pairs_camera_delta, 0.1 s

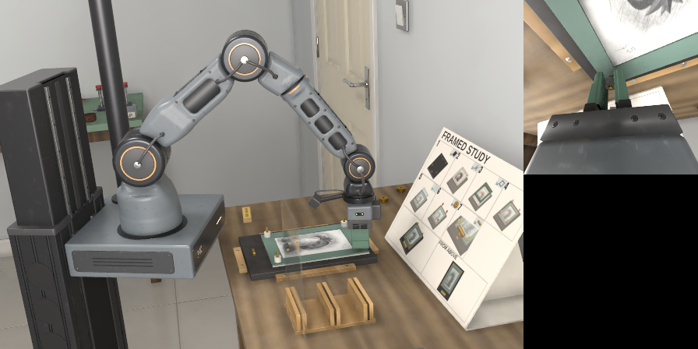R 225 151 1539, 8 94 33, 11 -34 94, 14. Base. Camera 711, -8 -94 -33

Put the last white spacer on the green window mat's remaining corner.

position x=+2 y=+7 z=+2 rotation rx=+0.1 ry=+0.0 rz=+0.1 grip=-13
